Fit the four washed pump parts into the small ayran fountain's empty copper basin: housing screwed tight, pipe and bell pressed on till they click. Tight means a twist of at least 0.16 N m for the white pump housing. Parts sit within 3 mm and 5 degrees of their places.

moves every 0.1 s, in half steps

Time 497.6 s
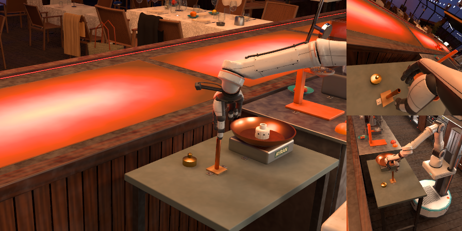C522 R546677665500600500506500600060t521525676i533607678m509607678r486557594l469556585e642585595

R504522498t500507500i500493500m500492500
R504546498t500512500i500489500m500488500
R501564497t500511500i500489500m500488500
R502574499t500510500i500490500m500495500
R502564499t500507500i500496500m500495500
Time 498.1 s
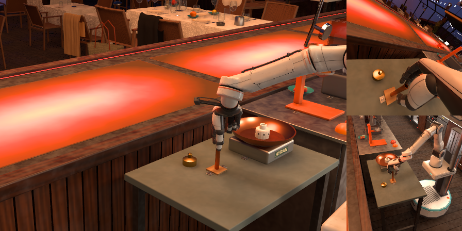C522 R546692665501600500506500600031t521540676i534592678m509593678r486557594l469556585e638586597

R504550500t500502500i500496500
R504526500t500498500i500500501m500499500
Rt500503499i500497499m500498499r500501499l501500499
R502498499t500501500i500499500m500499500r500501500l501500500
Rt500502500i500498500m500499500
Rt501506499i500496499m500497499r500500497l500500498
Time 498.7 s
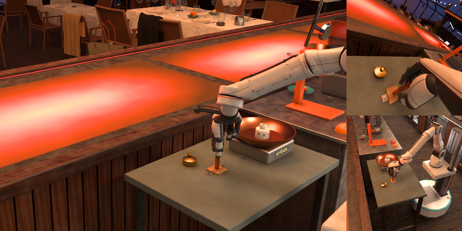C522 R546698665501600500506500600025t521543676i534589678m509589678r486557594l470556585e636588597

Rt500500501i500501500m500500501r500499500l500499500
Rt500502501i500497501m500496501r500500501l500500501
Rt499502501m500496501
Rt500505500i500494500m500494500
Rt500506499i500493499m500494499
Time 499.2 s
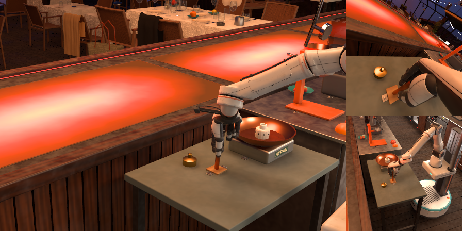C522 R546698665501600500506500600014t522548677i534583678m509583678r486557594l470556585e636588597

Rt500505500i500493500m500494500
Rt500499500i500494500m500494500
Rt500503499i499499499m500499499r500500499l500500499
Rt501508497i499499498m500499498r500500496l500500496
R503486501t501510497l501501496
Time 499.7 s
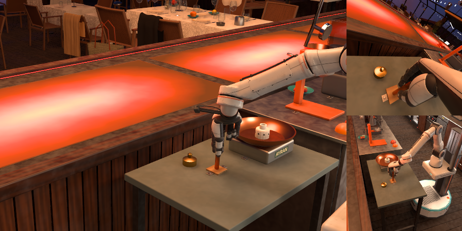C522 R546698665501600500506500600009t522550676i534581678m509581678r486557591l469556582e636588597

R503458501i500496499m499497499r500500496l501501496
R505432502499498503500m499496499r500500496l501501496
R509418504499494503500i499495499r500500496
R522416518500488500500t501506499r500501496l500501497
R541418537500482500500r499501496l500501497
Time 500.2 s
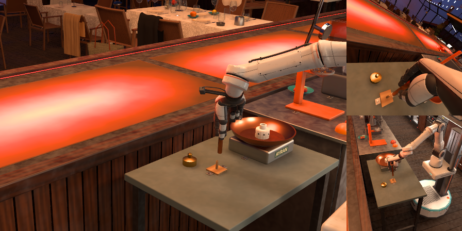C522 R549679668500600500499500600007t521551676i534580678m508579678r486558585l470558577e644584595

R559426555500478500500
R570436563500478500500r500501496l500501497
R575446567500478500500
R578452570500478500500
R579460572502478499500m500497498r499502498l500501499
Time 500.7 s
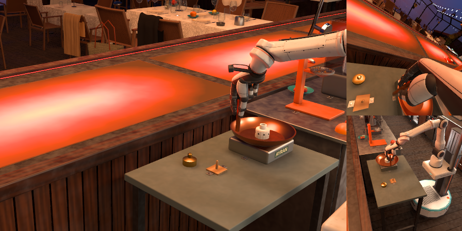C522 R568664685500600499478501598007t521551676i534580678m508579678r486559581l469559573e659580592

R579466572503478501500
R582472573503478501500
R583478575503480501500
R581492575502480499500
R578508575502478499500
